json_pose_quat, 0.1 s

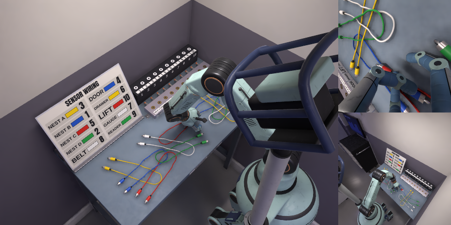R 398 -50 25, -12 -64 -76, 14 75 -65, 44, tips 0 28 102, 24 19 146, -26 17 147. Base. Camera -89 673 1240, 41 -43 -80, -72 -70 0
{"arm": {"position": [0.398, -0.050, 0.025], "rotation": [0.035, -0.086, -0.934, 0.345], "gripper": 0.044, "thumb": [0.000, 0.028, 0.102], "index": [0.024, 0.019, 0.146], "middle": [-0.026, 0.017, 0.147]}, "base": [0.000, 0.000, 0.000]}

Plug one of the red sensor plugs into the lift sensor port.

{"arm": {"position": [0.401, -0.038, 0.033], "rotation": [0.036, -0.086, -0.935, 0.343], "gripper": 0.061, "index": [0.031, 0.027, 0.149], "middle": [-0.031, 0.030, 0.149]}}
